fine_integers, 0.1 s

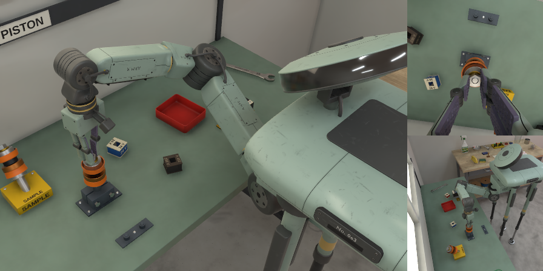R 586 285 179, 0 1 -100, -19 98 1, 18. Base. Camera -133 660 978, 50 -53 -69, -70 -71 4
58579,28503,17943,3050,-31252,-84,1834,0,0,0

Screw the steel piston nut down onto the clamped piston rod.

58483,28555,18049,-4340,-31114,-85,1055,0,3,2
